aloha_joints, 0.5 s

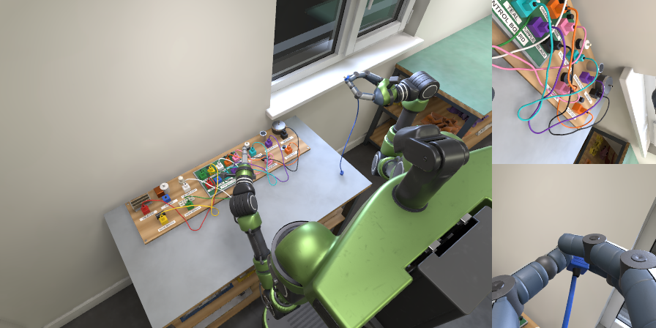R joints 50 39 134 120 -101 59, 450 -305 1353, 81 56 17, 46 -79 40, 0, tips 0 -9 145, 12 -3 142, -12 16 147. L joints -7 -2 136 38 -50 144, 564 68 1028, 69 -37 -63, 45 -47 76, 126, tips 0 75 145, 12 -74 147, -12 -74 147. Torso joints 537. Base. Camera -51 446 1995, 51 -33 -79, -56 -83 -2
[-0.124, -0.030, 2.370, 0.668, -0.874, 2.521, 1.00, 0.000, 0.075, 0.145, 0.012, -0.074, 0.147, -0.012, -0.074, 0.147, 0.877, 0.674, 2.346, 2.098, -1.763, 1.032, 0.00, 0.000, -0.009, 0.145, 0.012, -0.003, 0.142, -0.012, 0.016, 0.147, 0.537, 0.000, 0.000, 0.000]

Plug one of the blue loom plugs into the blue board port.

[-0.125, -0.031, 2.370, 0.669, -0.873, 2.520, 1.00, 0.000, 0.075, 0.145, 0.012, -0.074, 0.147, -0.012, -0.075, 0.147, 0.744, 0.374, 2.354, 2.069, -1.801, 0.945, 0.00, 0.000, 0.002, 0.140, 0.012, -0.005, 0.141, -0.012, -0.008, 0.136, 0.537, 0.000, 0.000, 0.000]
